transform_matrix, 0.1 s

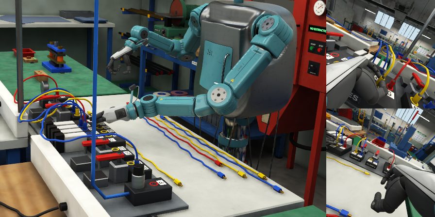R 364 -403 151, 4 26 -97, 99 -17 0, 16, tips 17 25 106, 17 69 108, 7 43 75. L 606 -72 73, 53 -76 -38, -82 -57 -1, 2, tips 18 -34 106, 19 -58 107, 7 -45 63. Base. Camera 1204 1595 633, -45 -85 -28, -89 46 6
right matrix: 0.163 0.986 0.044 0.364 0.952 -0.168 0.257 -0.403 0.260 0.000 -0.966 0.151; gripper: 0.016; thumb: 0.017 0.025 0.106; index: 0.017 0.069 0.108; middle: 0.007 0.043 0.075
left matrix: 0.214 -0.819 0.533 0.606 -0.313 -0.574 -0.757 -0.072 0.926 -0.005 -0.379 0.073; gripper: 0.002; thumb: 0.018 -0.034 0.106; index: 0.019 -0.058 0.107; middle: 0.007 -0.045 0.063
base: 0.000 0.000 0.000

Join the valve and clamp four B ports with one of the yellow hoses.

right matrix: 0.163 0.986 0.044 0.364 0.952 -0.168 0.256 -0.403 0.260 0.000 -0.966 0.151
left matrix: 0.223 -0.819 0.529 0.604 -0.323 -0.574 -0.753 -0.066 0.920 -0.002 -0.393 0.070; gripper: 0.000; thumb: 0.018 -0.038 0.104; index: 0.019 -0.054 0.106; middle: 0.007 -0.045 0.064
